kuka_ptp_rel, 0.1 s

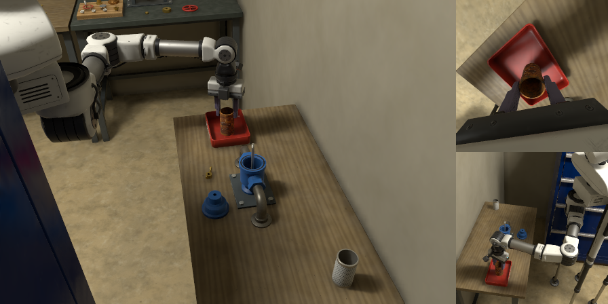R joints -66 89 92 101 91 89 100, 734 134 882, 0 0 -100, 71 -71 0, 48. Torso joints 643. Base. Camera 146 -868 1662, 39 67 -63, 86 -52 -1

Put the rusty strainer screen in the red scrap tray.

PTP_REL {A1 -0.04, A2 0.03, A3 -0.02, A4 0.06, A5 -0.01, A6 0.00, A7 -0.02}
GRIP(61.6)
